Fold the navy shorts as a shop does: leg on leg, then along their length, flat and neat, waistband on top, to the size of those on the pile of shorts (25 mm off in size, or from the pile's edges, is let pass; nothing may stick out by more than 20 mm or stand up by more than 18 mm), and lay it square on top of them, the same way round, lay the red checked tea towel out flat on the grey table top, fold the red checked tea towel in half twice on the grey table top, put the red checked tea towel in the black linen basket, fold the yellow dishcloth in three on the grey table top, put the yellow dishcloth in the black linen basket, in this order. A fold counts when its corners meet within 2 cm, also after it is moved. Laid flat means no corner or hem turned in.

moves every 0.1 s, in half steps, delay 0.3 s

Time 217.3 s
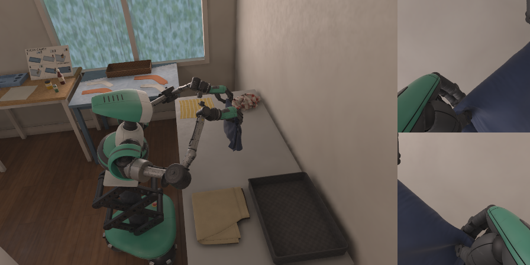C538 R538715536545588517582452530003t517542622i520560626m504559625r487554622l473555609e464720450 L531714586549587498413549505002t516457622i520439625m504440625r487445622l473443610e437729643

R532496503 L532498503e512492486 B482500500
R529496504 L531496505 B483500500
R530496502 L531498505 B483500500
R534498504 L532500503 B483500500
R532498503 L532498503 B483500500
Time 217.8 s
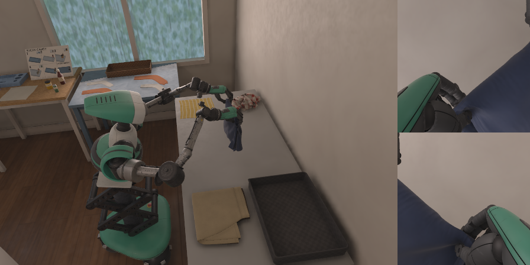C538 R538715536546587517582451531003t517542622i520560626m504559625r487554622l473555609e455719453 L530714586549587498413549505002t516457622i520439625m504440625r487445622l473443610e430728637

R529496504 L529496504 B484500500
R528496502 L528496502 B485500500
R528498502 L528496502 B485500501
R528498502 L527498504 B486500500
R525498503 L525498503 B486500500
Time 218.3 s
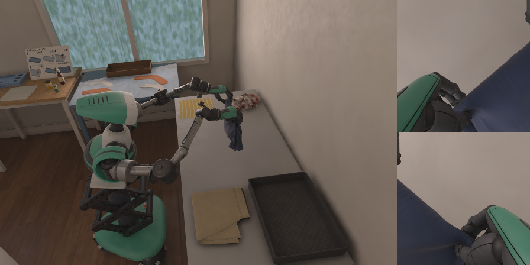C538 R537715536546587517582451531003t517542622i520560626m504559625r487554622l473555609e448719458 L530714586549587497413549505002t516457622i520439625m504440625r487445622l473443610e425727631

R523496502501502498500 L523498502 B487500500
R522498503 L520500502 B488500500
R520496502 L519498504 B489500500
R518498503 L520498502 B490500500
R516498502 L516496502 B491500500
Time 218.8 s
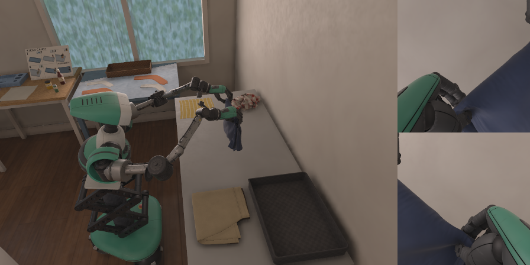C538 R537715536546587517582451530003t517542622i520560626m504559625r487554622l473555609e444719462 L530714586549587497413549505002t516457622i520439625m504440625r487445622l473443610e421726626

R514496500 L513496502 B492500500
R513496499 L512498501 B493500500
R509498501 L510498502 B494500500
R508498503 L509498501 B495500500
R507498500 B496500500
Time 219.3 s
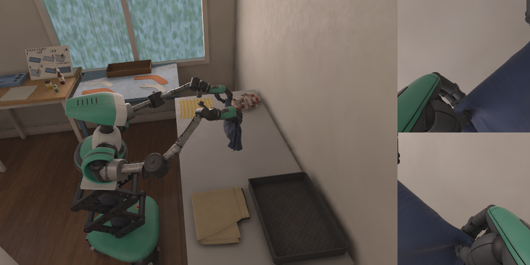C538 R537715536546587517582451530003t517542622i520560626m504559625r487554622l473555609e439718466 L530714586549587497413549505002t516457622i520439625m504440625r487445622l473443610e418725622

L503496500
R501498498
hold
hold
hold
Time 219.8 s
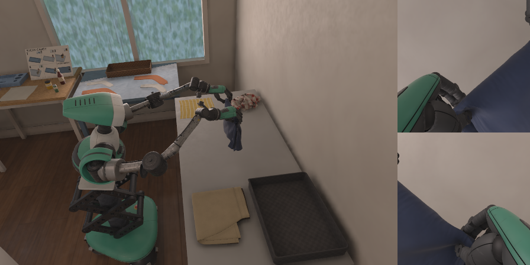C538 R537715536546587517582451530003t517542622i520560626m504559625r487554622l473555609e437718468 L530714586549587497413549505002t516457622i520439625m504440625r487445622l473443610e417724620

R497496500 L497498500
hold
hold
hold
B500498500
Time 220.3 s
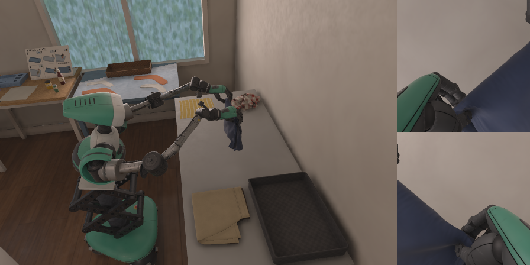C538 R537715536546587517582451530003t517542622i520560626m504559625r487554622l473555609e437718468 L530714586549587497413549505002t516457622i520439625m504440625r487445622l473443610e417724620

B500493500
B500484500
B500474500
B500464500
B500456500
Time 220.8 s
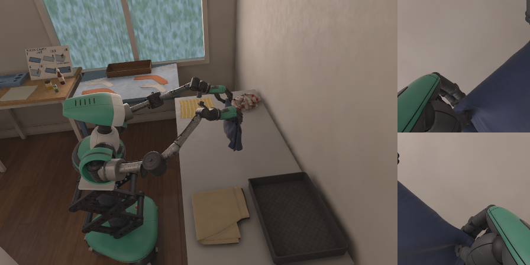C538 R537715536546587516582451530003t517542622i520560626m504559625r487554622l473555609e437718467 L530714586549587497413549505002t516457622i520439625m504440625r487445622l473443610e417724619

B500449500
B500444500
B500439500
B500435500
B500432500
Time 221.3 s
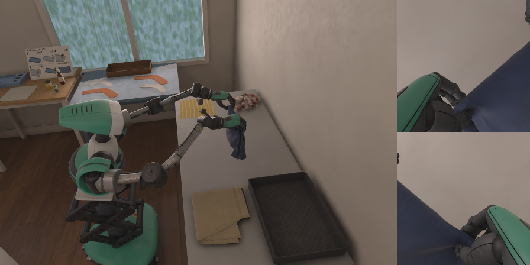C538 R540715513546587516582451530003t517542622i520560626m504559625r487554622l473555609e441718441 L533714563549587497413549505002t516457622i520439625m504440625r487445622l473443610e420724593

B500431500
B500432500
B500433500
B500435500
B500439500
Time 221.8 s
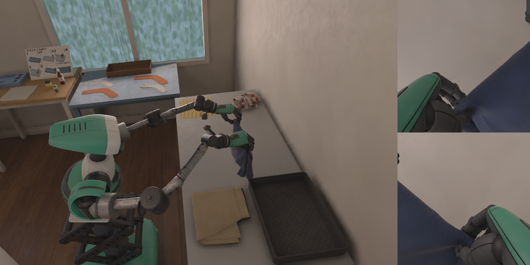C538 R545715477546587517582451530003t517542622i520560626m504559625r487554622l473555609e445718405 L538714527549587497413549505002t516457622i520439625m504440625r487445622l473443610e425724557

B500445500
B500451500
B500458500
B500467500
B500476500
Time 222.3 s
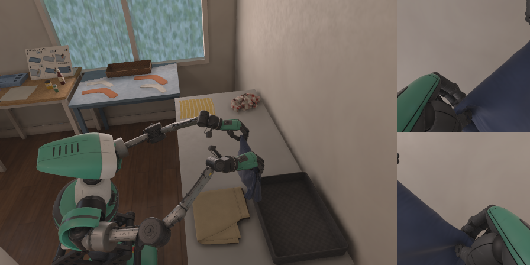C538 R549715447546587517582451530003t517542622i520560626m504559625r487554622l473555609e448718379 L541714497549587498413549505002t516457622i520439625m504440625r487445622l473443610e428724531

B500484500
hold
hold
hold
hold
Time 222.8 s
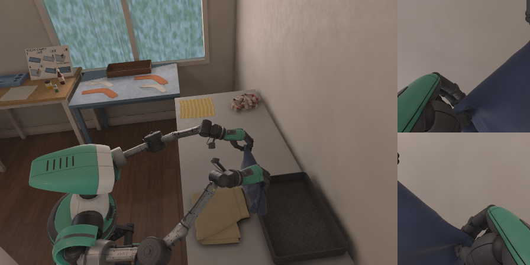C538 R551715431546587517582451530003t517542622i520560626m504559625r487554622l473555609e451718363 L543714481549587498413549505002t516457622i520439625m504440625r487445622l473443610e430724515

hold
hold
R498498499
hold
hold
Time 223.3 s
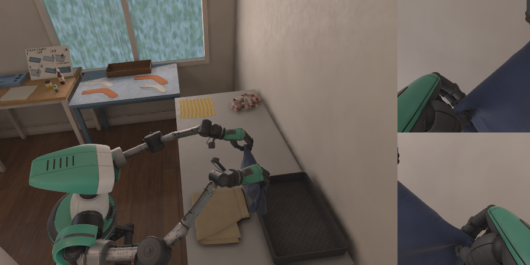C538 R551715431546587517582451530003t517542622i520560626m504559625r487554622l473555609e451718363 L543714481549587497413549505002t516457622i520439625m504440625r487445622l473443610e430724515

hold
hold
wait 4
R490498500 L490498500
R479500502 L480500503
R468504504499500502500 L470502504500500503500
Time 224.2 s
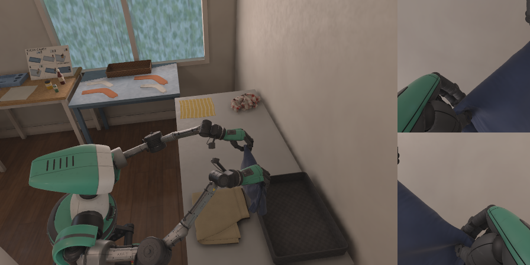C538 R551715431546587517582451530003t517542622i520560626m504559625r487554622l473555609e451718363 L543714481549587497413549505002t516457622i520439625m504440625r487445622l473443610e430724515

R462508505499500504500 L463504503500502503500
R463516503 L464512502500502503500
R470524501 L470522504
R480532501499498502500 L482532502
R489538502 L490538500
